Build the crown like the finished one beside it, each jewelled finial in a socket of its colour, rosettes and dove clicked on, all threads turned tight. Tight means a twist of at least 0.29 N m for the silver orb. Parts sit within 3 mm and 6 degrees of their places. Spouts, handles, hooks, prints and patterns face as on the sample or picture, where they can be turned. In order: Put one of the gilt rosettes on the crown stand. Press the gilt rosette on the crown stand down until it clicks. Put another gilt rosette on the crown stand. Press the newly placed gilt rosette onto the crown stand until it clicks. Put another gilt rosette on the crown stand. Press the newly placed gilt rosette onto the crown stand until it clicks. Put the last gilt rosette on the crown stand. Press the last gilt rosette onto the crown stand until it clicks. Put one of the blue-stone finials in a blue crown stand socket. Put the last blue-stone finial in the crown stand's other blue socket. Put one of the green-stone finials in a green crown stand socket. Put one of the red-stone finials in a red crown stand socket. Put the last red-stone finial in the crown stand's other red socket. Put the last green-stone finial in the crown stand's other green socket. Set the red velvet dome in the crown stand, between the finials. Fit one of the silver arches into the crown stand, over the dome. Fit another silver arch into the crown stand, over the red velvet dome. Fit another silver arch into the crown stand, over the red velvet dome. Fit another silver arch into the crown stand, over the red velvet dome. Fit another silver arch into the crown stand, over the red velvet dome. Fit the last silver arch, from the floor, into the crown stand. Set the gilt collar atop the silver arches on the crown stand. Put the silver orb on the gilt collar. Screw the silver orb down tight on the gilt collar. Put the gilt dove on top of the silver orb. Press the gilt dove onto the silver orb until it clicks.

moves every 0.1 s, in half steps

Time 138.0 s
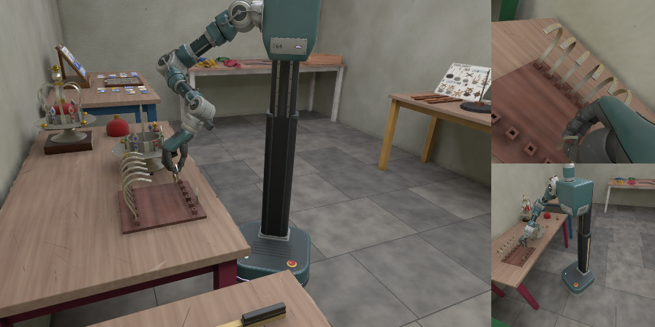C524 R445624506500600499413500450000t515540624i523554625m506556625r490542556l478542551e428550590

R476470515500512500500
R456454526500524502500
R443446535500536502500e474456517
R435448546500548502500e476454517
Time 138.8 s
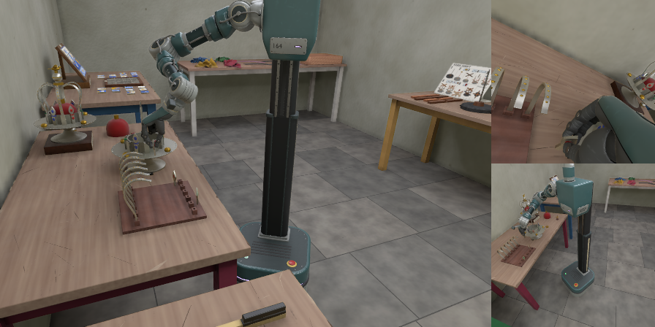C524 R422607524497600499401497510000t515540624i523554625m506556625r490543556l478542551e421536597

R467478584501566504500
R478480586501560504500
R486484587501552504500
R493490580502542502500
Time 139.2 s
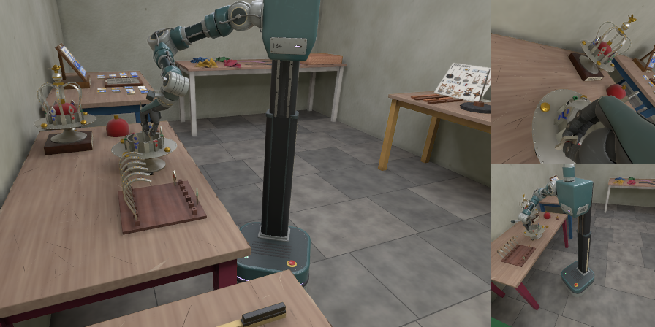C524 R416603540494600501413494548000t515540624i523554625m506556625r490543556l478542551e418528603

R497496564502530502500e488452513
R500500546502518500500
R502500531502508500500
R502500516
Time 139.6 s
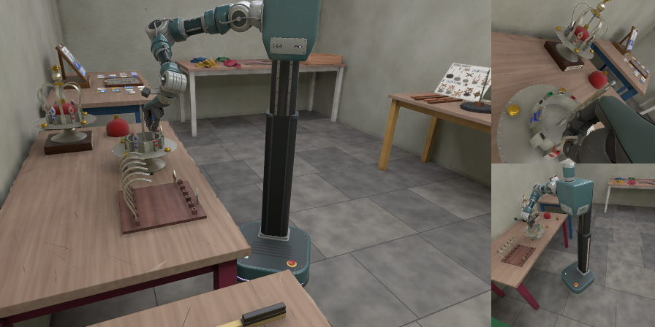C524 R415603554493600504424493565000t515540624i523554625m506556625r490543556l478542551e416519605

R503500506
hold
hold
R502498500500502500500
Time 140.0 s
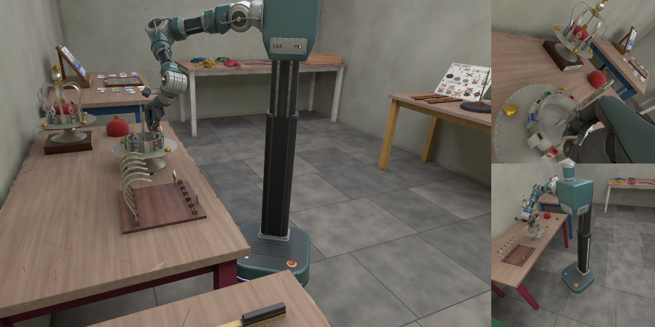C524 R415603554493600504424492565000t515540624i523554625m506556625r490543556l478542551e416519605

hold
R502500500500500500500
R504502503
R504506503
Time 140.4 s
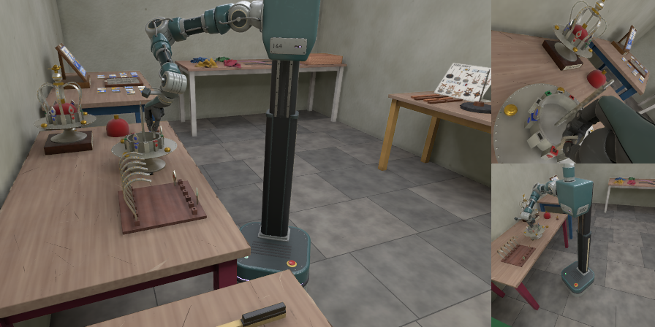C524 R415603555494600504425492565000t515540624i523554625m506556625r490543556l478542551e416519605

R504508503500502500500
R504508503
R504508503
R504506503m499493497
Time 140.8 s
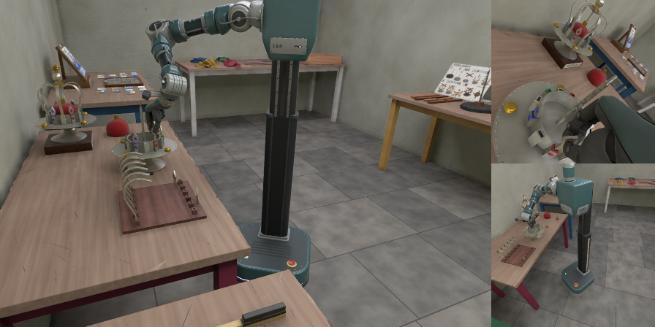C524 R415605555494600504425493566000t515540624i523554625m506556625r490543556l478542551e417521606

R504506503
R502504502
R502504500
R502504500
